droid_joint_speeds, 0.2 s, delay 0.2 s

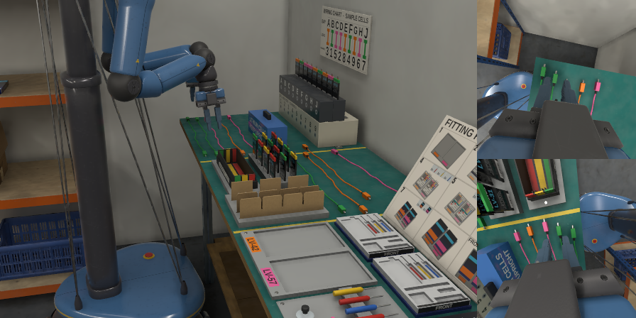R joints -26 -24 126 -12 -103 122, 282 -169 100, 8 -19 -98, -98 14 -11, 24. L joints -16 -15 116 -27 -104 92, 344 243 101, 6 44 -90, 99 -13 0, 24. Torso joints 775. Base. Camera -253 -1786 622, 34 87 -35, 93 -36 -1

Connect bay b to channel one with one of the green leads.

[-0.01, 0.02, 0.09, -0.01, -0.11, -0.02, 0.74, 0.00, 0.01, 0.09, -0.01, -0.09, -0.05, 0.74, -0.084, 0.000, 0.000, 0.00]
